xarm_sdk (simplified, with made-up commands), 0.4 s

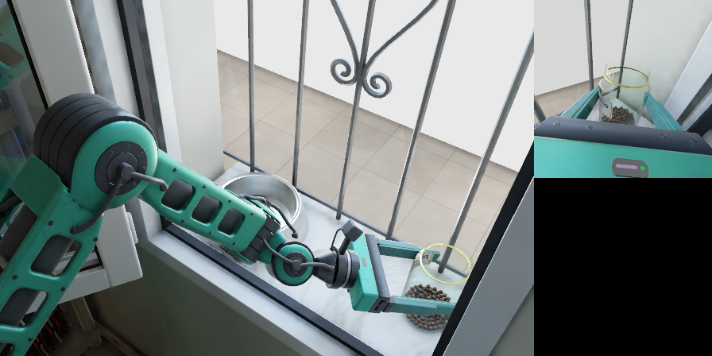R 989 -420 92, 61 -75 -25, -78 -63 0, 99. Camera 385 -485 840, 58 42 -69, 59 -80 1
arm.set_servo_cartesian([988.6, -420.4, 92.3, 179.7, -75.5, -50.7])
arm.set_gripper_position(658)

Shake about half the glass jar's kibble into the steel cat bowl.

arm.set_servo_cartesian([988.4, -420.2, 96.0, 179.6, -75.5, -50.6])
arm.set_gripper_position(589)
